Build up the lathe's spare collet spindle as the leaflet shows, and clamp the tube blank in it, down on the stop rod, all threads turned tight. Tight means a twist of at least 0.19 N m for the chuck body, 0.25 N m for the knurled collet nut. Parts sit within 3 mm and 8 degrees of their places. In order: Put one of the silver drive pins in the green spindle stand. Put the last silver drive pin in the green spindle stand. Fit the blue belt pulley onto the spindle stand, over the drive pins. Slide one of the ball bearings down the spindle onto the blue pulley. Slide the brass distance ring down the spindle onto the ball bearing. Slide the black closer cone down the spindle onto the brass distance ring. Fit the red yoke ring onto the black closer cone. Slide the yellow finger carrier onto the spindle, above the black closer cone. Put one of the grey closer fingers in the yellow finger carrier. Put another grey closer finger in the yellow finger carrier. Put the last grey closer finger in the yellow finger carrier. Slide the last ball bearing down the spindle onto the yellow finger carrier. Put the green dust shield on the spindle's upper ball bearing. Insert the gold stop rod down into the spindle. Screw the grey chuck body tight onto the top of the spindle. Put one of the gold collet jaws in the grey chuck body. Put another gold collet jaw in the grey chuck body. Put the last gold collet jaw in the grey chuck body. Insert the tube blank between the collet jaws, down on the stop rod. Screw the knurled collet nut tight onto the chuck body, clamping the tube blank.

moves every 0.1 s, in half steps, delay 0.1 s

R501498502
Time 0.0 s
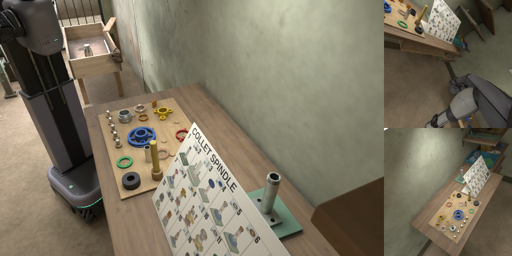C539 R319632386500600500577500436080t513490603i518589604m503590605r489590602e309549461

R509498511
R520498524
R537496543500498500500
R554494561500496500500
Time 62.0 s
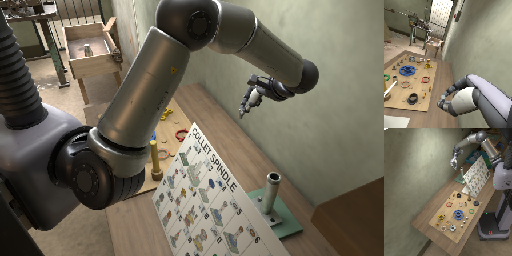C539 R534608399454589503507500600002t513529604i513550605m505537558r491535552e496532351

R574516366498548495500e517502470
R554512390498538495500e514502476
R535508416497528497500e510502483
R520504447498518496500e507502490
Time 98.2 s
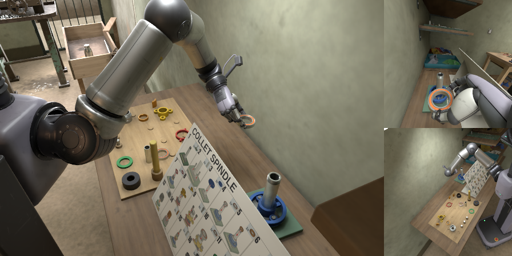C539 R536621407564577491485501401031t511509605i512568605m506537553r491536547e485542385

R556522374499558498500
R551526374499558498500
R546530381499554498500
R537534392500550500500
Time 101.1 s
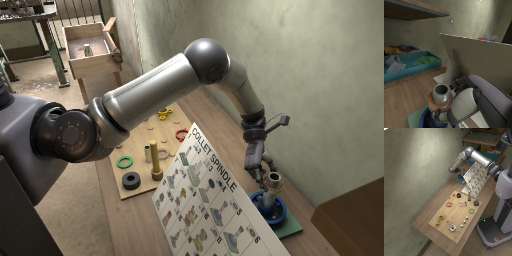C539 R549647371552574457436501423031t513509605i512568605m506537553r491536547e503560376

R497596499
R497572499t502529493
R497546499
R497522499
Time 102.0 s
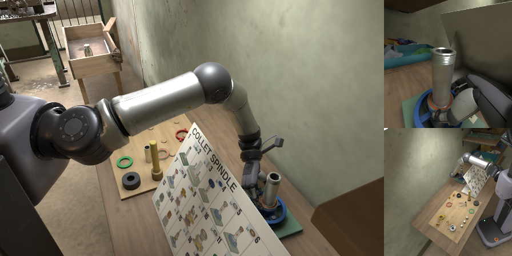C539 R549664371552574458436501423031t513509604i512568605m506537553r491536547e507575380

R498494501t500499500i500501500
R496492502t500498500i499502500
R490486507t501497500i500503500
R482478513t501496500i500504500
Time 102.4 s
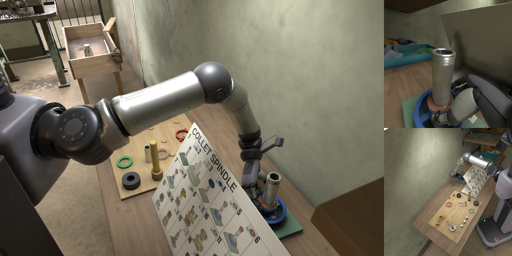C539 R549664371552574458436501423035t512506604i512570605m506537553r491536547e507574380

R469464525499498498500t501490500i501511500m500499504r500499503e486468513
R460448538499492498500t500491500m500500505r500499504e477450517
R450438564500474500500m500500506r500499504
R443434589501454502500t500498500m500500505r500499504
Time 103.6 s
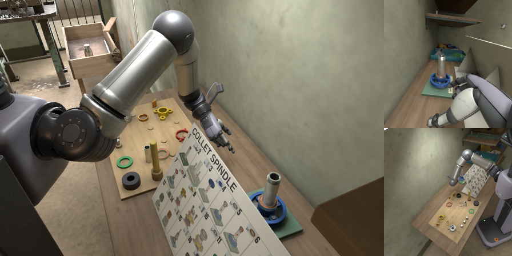C539 R525644414566575505507501400049t513497604i513581605m506537562r491534555e487552395

R416488616500428500500
R413492613498426501500
R409496611499426503500
R406500608498426501500
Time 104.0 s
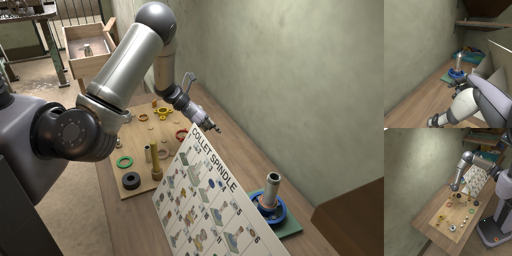C539 R512642434558575531546500411049t513497604i513581605m506537562r491534556e477549401

R402504605500426500500
R398508600500426500500
R396514597500424500500
R392518592499426503500
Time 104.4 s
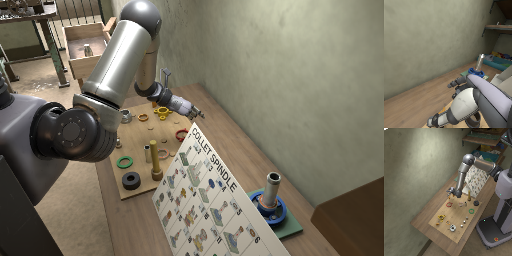C539 R496643452541575551578500438049t513497604i513581605m506537562r491534556e469549406

R390524588499426503500
R386526584498426501500
R384532578500426500500
R382538574500426500500
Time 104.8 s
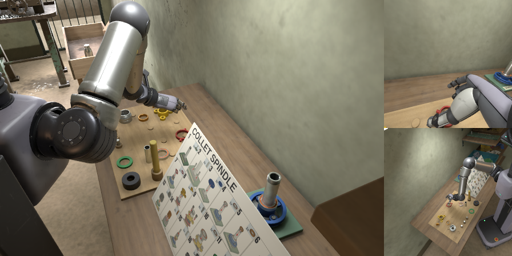C539 R478647467516576562597500475049t513497604i513581605m506537562r491534556e462551410

R381546566500426500500
R385552560500428500500
R395556549500436500500
R412556537500446500500
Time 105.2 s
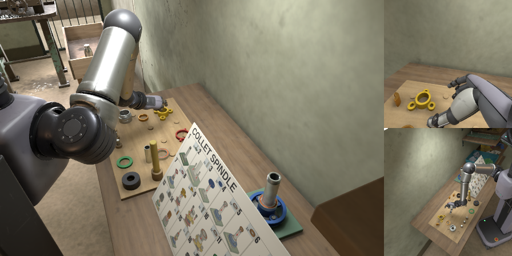C539 R458655478491577564599500515049t513497604i513581605m506537562r491534556e456557415

R436552524500464500500
R458542514
R478528505
hold
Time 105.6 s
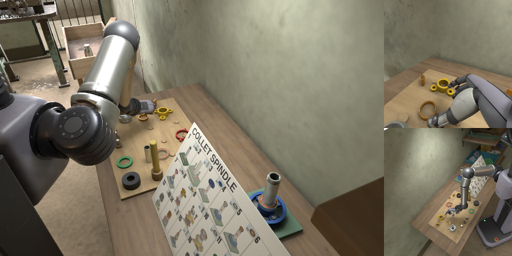C539 R447663482478577560594500534049t513497604i513581605m506537562r491534556e453564419

R496504500
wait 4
R499498498
R501498497
hold
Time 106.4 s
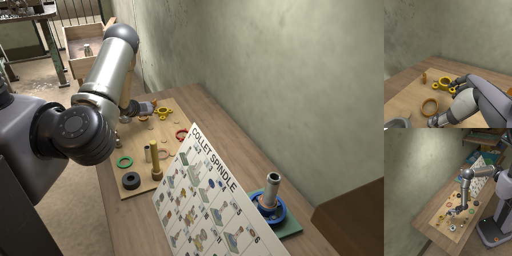C539 R446665483478577560594500535049t513497604i513581605m506537562r491534556e452566420

hold
hold
R492506512t500504500i500496500
R487516525t500505500
R483530536i500496500
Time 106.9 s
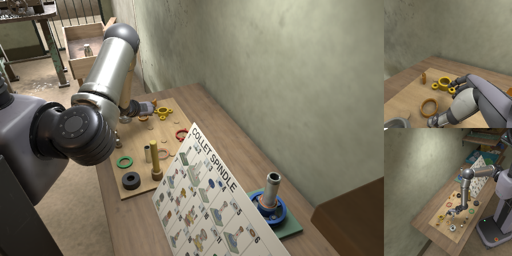C539 R447665483478577560594500535048t513498604i513580606m506537562r491534556e452566420

R483540536t500507501i500494501r500500499
R488548527t500501500i500499500r500500499
R493550514t500508500i500493500
R497542503t501514499i501487499m500500497r500500497
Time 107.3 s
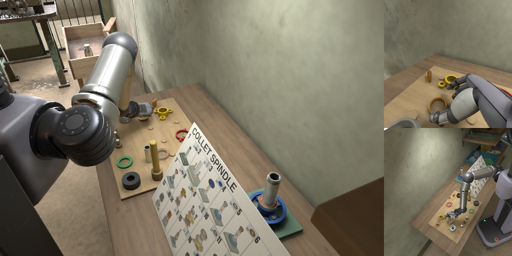C539 R444671489478577560594500535038t513505605i513574606m506537562r491534555e450574422

R497532499t500498500i500502500m500500501r500500501
R499518498t500493500r500500501
R499510498t499489500
Ri500504499
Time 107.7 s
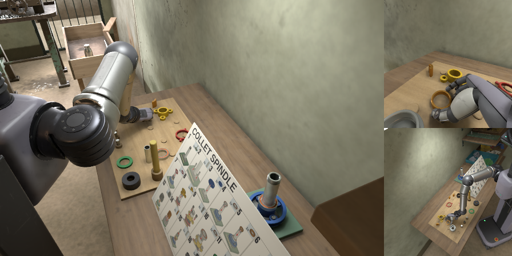C539 R444677489478577560594500535035t513507605i513572606m506537562r491534555e449580424

Rt500498499
hold
hold
Rt500506500i500494500
Rt500507500
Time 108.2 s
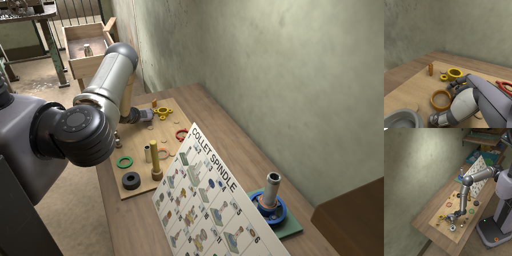C539 R444677489478577560594500535042t513502604i513576605m506537563r491534555e449580424

Ri500494500
Rt500504500i500495500
Rt500504500i500494500
Rt500504500
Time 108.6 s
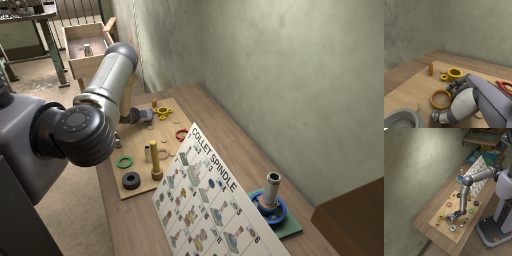C539 R444677489478577560594500535032t513509604i513570605m506537563r491534555e449580424

Rt500505500i500495500
Ri500495500
Rt499500500i500499500
Rt500508499i501492499m500500499r500500499
Rt501516498i502485497m500500497r500500497
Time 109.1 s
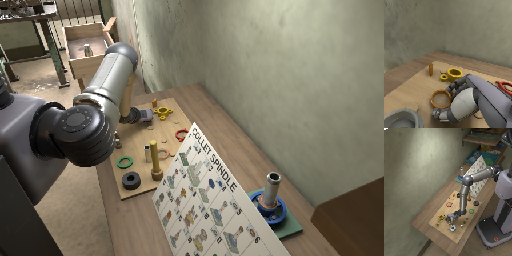C539 R444677489478577560594500535027t513511604i513565605m506537563r491534555e449580424

Rt501522496i502479495
R499490498m500500497
R499476498t501523495i502478494m500500497r500500498
R499454498r500500498
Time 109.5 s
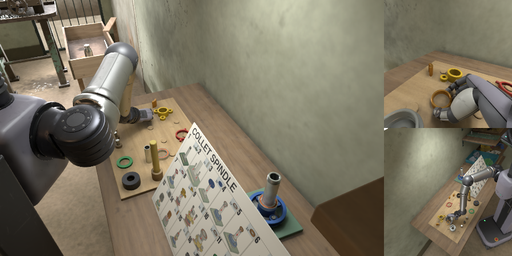C539 R444677489478577560594500535024t513513604i512563605m506537560r491534552e449580424

R502432499m500500497r500500498
R510408493500508500500r500500498
R528388485500524500500
R550380474500538500500m500500498r500501498e503398463
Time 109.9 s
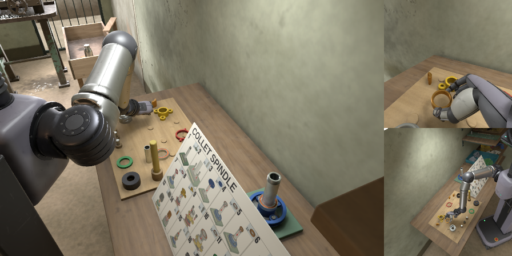C539 R445666489479577561595500533024t512513604i512563605m506537556r492534550e450572422

R569382463500550500500
R583392454500556500500
R592404446500560500500m500500498r500501498
R599414438500562500500
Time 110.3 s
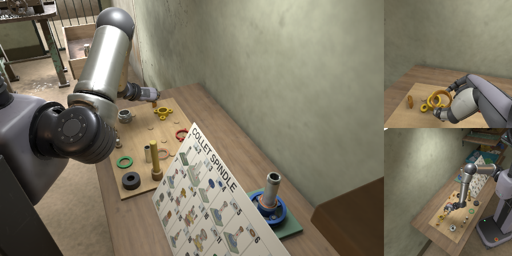C539 R457647483496576564600500506024t512514604i512563605m506537555r491535548e451556416

R603422432500562500500
R605430427500564500500
R607436421500564500500
R606444418500566500500
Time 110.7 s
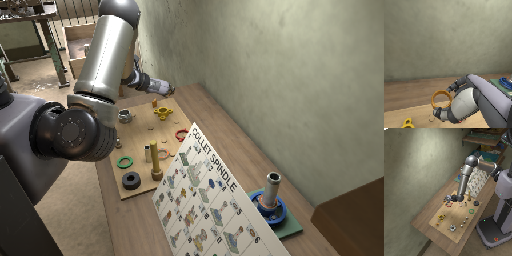C539 R474635473517576562596500473024t512514604i512563605m506537553r491536547e457546408

R606450413500566500500
R604456410497566499500
R604460405497566499500
R601466402497566499500
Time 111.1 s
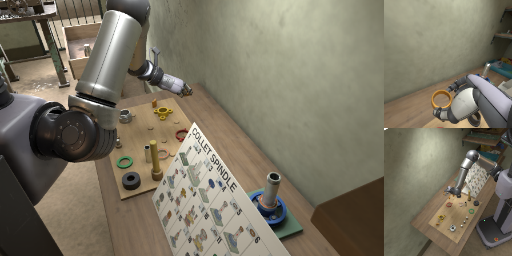C539 R492627459538576552580500440024t512514604i512563605m506537553r491536547e464541401

R599470399500566500500
R596474396500566500500
R594480392500566500500
R591484389499566498500
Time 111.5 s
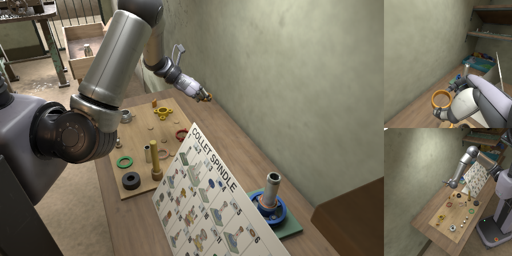C539 R509622442554577535554501416024t512514604i512563605m506537553r491536547e471539395

R587488387499566498500
R585492386499566498500e540506467
R581496383500566500500e542508466
R578502380500566500500
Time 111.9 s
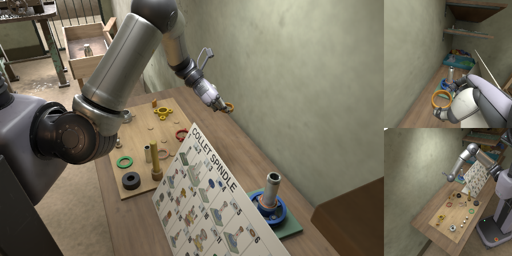C539 R524621423563577513519500402024t512514604i512563605m506537553r491536547e479539388

R574506377500564500500
R571512374497564499500
R568516373497564499500
R563520371497566499500
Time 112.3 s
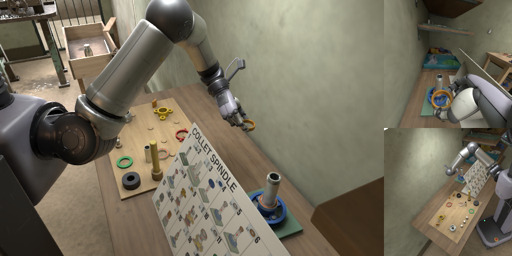C539 R537622403563577489483500401024t512514604i512563605m506537553r491536547e486541382

R559526371500566500500
R550532377500562500500
R541536390499556498500
R529536413499544498500
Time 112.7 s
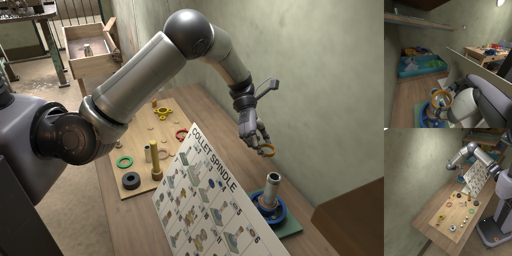C539 R547627382555577468449500414024t512514604i512563605m506537553r491536547e495546376

R518536437
R509528461500512500500
hold
hold
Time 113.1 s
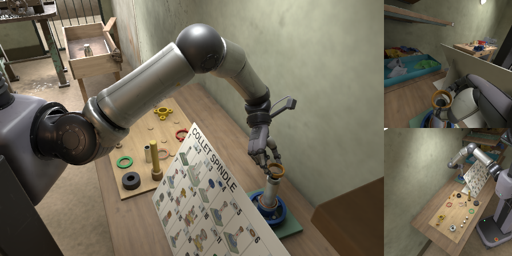C539 R550633371550577459437500423024t512514604i512563605m506537553r491536547e500552372

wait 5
R496498502
hold
hold
hold
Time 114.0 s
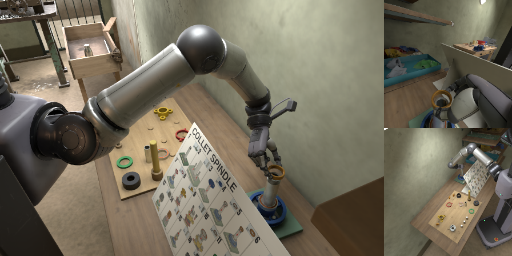C539 R550633371550577459437500423024t512514604i512563605m506537553r491536547e500552372

R496504500497500497500
R496512500495502494500
R496516500
R498518501
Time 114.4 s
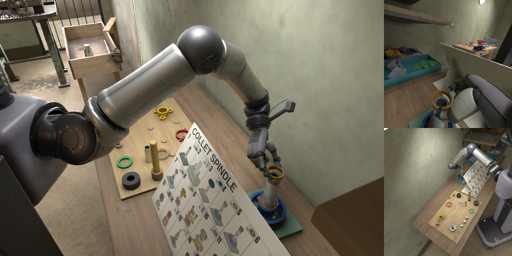C539 R549634371551575458436500423024t512514604i512563605m506537553r491536547e500553373

R498518501
R497522499
R497538499
R497558499
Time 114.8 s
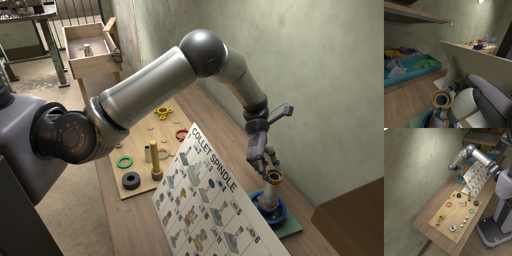C539 R550638371551574457436500423024t512514604i512563605m506537553r491536547e501555374

R498580501
R498592501
R497594499
R497586499
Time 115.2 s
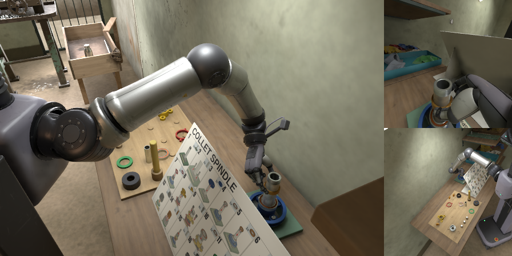C539 R550650371551574457436500423024t512514604i512563605m506537553r491536547e504563377

R497564499
R497542499
R497520499
R496508500
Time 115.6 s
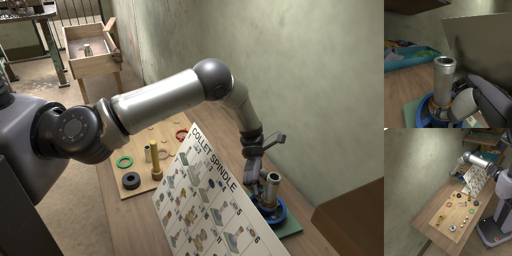C539 R550661371551574457436500423024t512514604i512563605m506537553r491536547e506572380

hold
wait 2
R498498501t500517497i503484497m500501500
R498496501t500506499i501494499m500501500
R498494501t500499500i500501500m500499500
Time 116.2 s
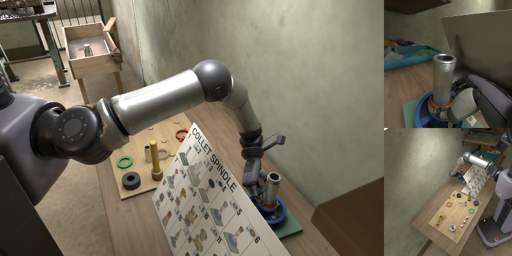C539 R549662371551574457436500423024t512513604i512563605m506537553r491536547e507573380

R498492501t500498500i499502500m500499500
R491486504t500497500i499503500
R483480512t500496500i500504500
R473464523t500489500i500511500m500500504r500499504
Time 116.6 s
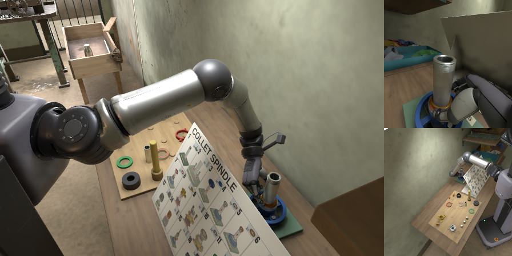C539 R549661371551575457436500423027t512511604i512566605m506537553r491536547e506572380

R464450538498498501500m500500505
R460438562500490500500t500493500m500501506r500500505
R458436587501482502500i501503500m500500505r500499505e463452536
R458440606501476502500m500500504r500499504e458460547
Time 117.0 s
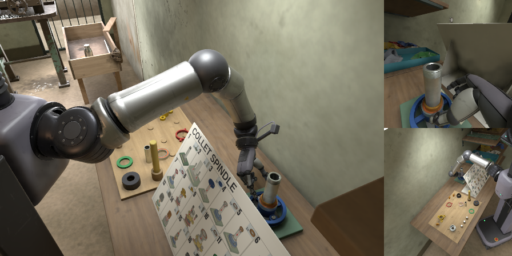C539 R545654377552575458437500422042t512501605i512576605m506537558r491535551e504566381

R454446617501472502500r500499503e457470552
R446456620501470502500e457478552
R437466618502468504500m500500501r500500501e455482551
R424476610502466504500
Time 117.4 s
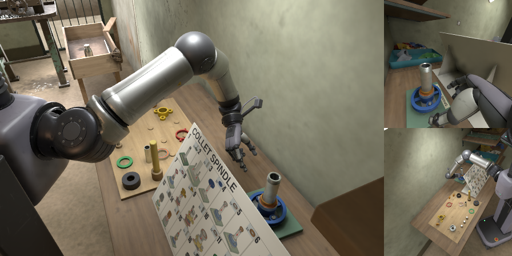C539 R538645395557575466449500414043t512501604i513577605m506537562r492534555e497560389

R412486603502464504500
R398498591501464502500
R388510578502464504500
R380522560502466504500
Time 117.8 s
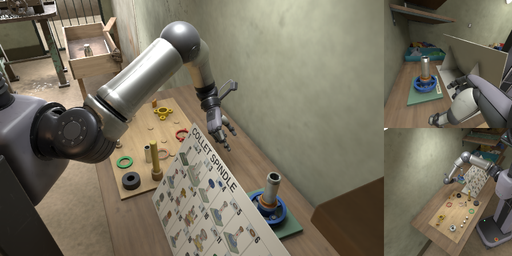C539 R525643413561577478467500406043t512501604i513577605m506537562r492534555e489558397

R375534545502466504500
R373544528502468504500
R375554514502470504500
R387558502502474504500
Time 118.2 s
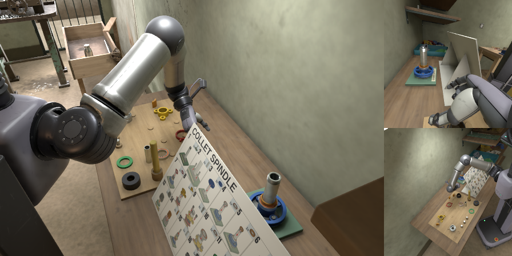C539 R506648422563577491486500401043t512501604i513577605m506537562r492534555e480558405

R405558494501478502500
R432550491501486502500
R457540491
R477526493
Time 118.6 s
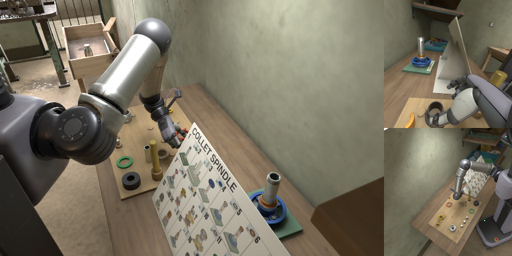C539 R489657422562578499499500400043t512501604i513577605m506537562r492534555e473561411

hold
hold
hold
hold
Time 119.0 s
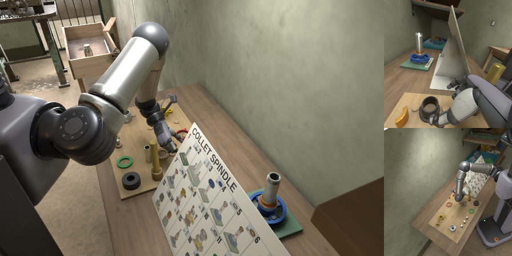C539 R487660421562579500500500400043t512501604i513577605m506537562r492534555e472563413

R511506500
R526516499
R539528498498498501500
R541538499
R530546500
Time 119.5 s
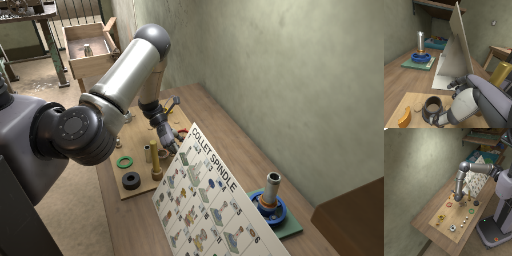C539 R490663422562579500500500400043t512501604i513577605m506537562r492534555e473565413

R515550500
R504544498
R499532498
R497518499
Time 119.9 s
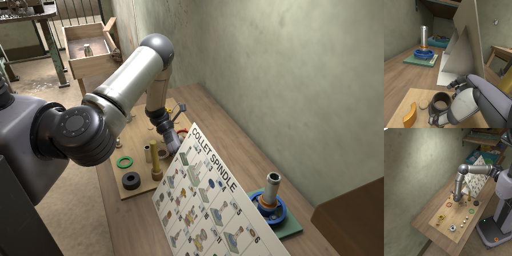C539 R494671422561579500501499400043t512501604i513577605m506537562r492534555e474572415

hold
hold
hold
hold
Rt500505500i500495500
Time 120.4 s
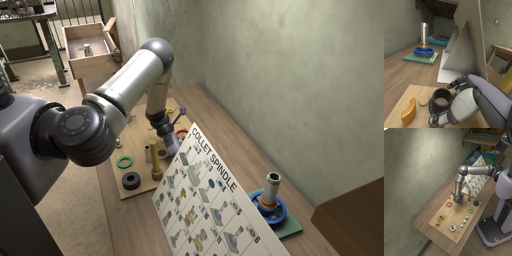C539 R494673422561579500501499400043t512501604i513577605m506537562r492534555e474574415

hold
hold
Rt500504500i500495500
Ri500495500
Rt500503500i500495500
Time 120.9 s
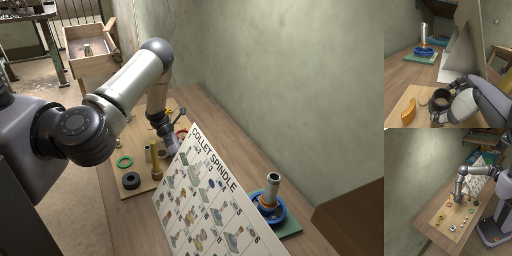C539 R494673422561579500501499400035t512506604i513571605m506537562r492534555e474574415

Rt501503500i500495500
Rt501504500i500495500
Rt500504500i500498500
Rt500505500i500501500
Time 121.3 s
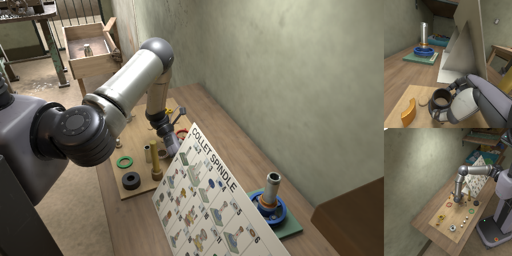C539 R494673421561579500501499400029t513510604i513566605m506537562r492534555e474574415

Rt500501500i500498500
Rt500508499i501490498m500500499r500500499
Rt501516498i502481497m500500497r500500497
Rt501522496i502478495
R497492499m500500497
R497478499t501523495i502478494m500500497r500500498
R499458498r500500498
